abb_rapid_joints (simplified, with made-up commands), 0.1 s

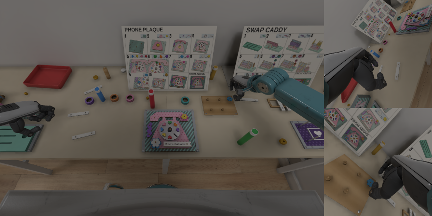R joints 45 51 -54 86 41 -49 35, 556 -336 841, -1 1 -100, 100 3 -1, 18, tips 17 24 106, 17 70 108, 6 44 74. L joints 71 104 -91 128 83 -29 -6, 338 387 953, 0 0 -100, -87 50 -1, 13, tips 17 -27 106, 18 -67 108, 6 -44 74. Torso joints 346. Base. Head 0 57. Camera 125 0 1388, 54 0 -84, 0 -100 0
T_ROB_R: MoveAbsJ [44.6,50.8,-54.0,85.9,41.1,-48.9,34.6], v10, fine, tool0;
T_ROB_R: g_MoveTo 18.4;
T_ROB_R: Set_thumb [16.7,23.6,106.3];
T_ROB_R: Set_index [17.0,70.3,107.6];
T_ROB_R: Set_middle [6.4,43.8,74.5];
T_ROB_L: MoveAbsJ [70.6,103.8,-91.0,128.0,82.7,-29.3,-6.2], v10, fine, tool0;
T_ROB_L: g_MoveTo 12.9;
T_ROB_L: Set_thumb [17.2,-27.4,106.3];
T_ROB_L: Set_index [17.6,-66.6,107.7];
T_ROB_L: Set_middle [6.1,-43.9,74.1];
Set_torso [345.5];
Set_base [0.0,0.0,0.0];
Set_head [0.0,57.2];

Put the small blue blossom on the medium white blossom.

T_ROB_R: MoveAbsJ [44.3,50.0,-53.9,83.5,39.9,-47.6,34.9], v100, fine, tool0;
T_ROB_R: g_MoveTo 18.3;
T_ROB_R: Set_thumb [17.4,23.8,106.4];
T_ROB_R: Set_index [17.0,70.4,107.6];
T_ROB_R: Set_middle [6.4,43.9,73.8];
T_ROB_L: Set_thumb [17.1,-27.3,106.3];
T_ROB_L: Set_index [17.5,-66.6,107.6];
T_ROB_L: Set_middle [6.0,-43.9,74.2];
Set_base [0.0,0.2,0.0];
